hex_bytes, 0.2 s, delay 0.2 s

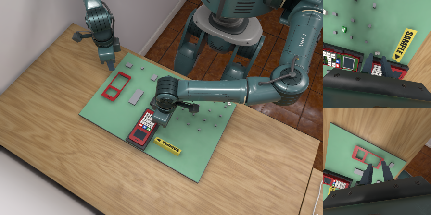R -176 724 530, 0 100 0, -18 0 98, 26. L 23 779 332, 0 100 1, -43 1 -90, 23. Base. Camera 838, 1 90 44, 100 -1 0

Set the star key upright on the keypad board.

800800800800800800C2C8008038A98048077EBC9B800800800
